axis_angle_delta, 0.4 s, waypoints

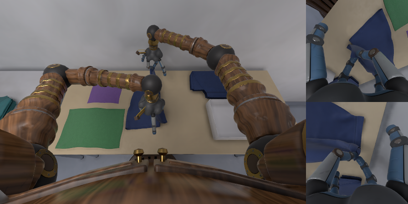R 806 -27 964, -1 0 -100, 74 -67 -1, 0, tips 0 -11 173, 115 0 177, 1 9 172, -116 0 177. L 385 -5 1027, 0 0 -100, -8 100 0, 0, tips 0 8 176, 115 0 177, 0 -10 176, -116 0 177. Base. Camera 103 -2 1705, 46 -1 -89, -3 -100 0

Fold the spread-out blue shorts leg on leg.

right position: 0.0 1.5 -0.6; rotation: 0.05 -1.00 -0.02 0.4; thumb: 0.0 1.8 -1.3; index: 0.0 0.0 0.0; middle: -0.1 -2.5 -2.0; ring: 0.0 0.0 0.0
left position: -0.1 2.1 -0.9; rotation: -0.01 0.05 1.00 1.4; thumb: 0.0 -2.3 -1.8; index: 0.0 0.0 0.0; middle: 0.1 3.3 -2.7; ring: 0.0 0.0 0.0
base: 0.0 0.0 0.0
